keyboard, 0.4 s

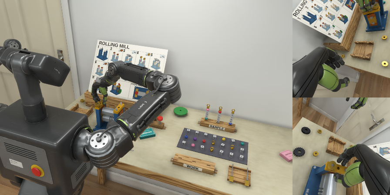R -214 660 1080, 0 100 -1, -81 0 59, 28, tips 16 26 124, 24 69 125, 6 68 125, -10 40 66, -21 39 60. L -524 610 1196, 0 100 0, -91 0 -42, 36, tips 15 -21 124, 21 -72 125, 4 -73 125, -12 -73 122, -27 -75 109. Base. Camera 821, 1 51 86, 100 -2 0

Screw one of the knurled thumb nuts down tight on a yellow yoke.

R> a14 r1 s23 x1 index 1 1 0 middle 0 1 1 B 1 -1 -0.1
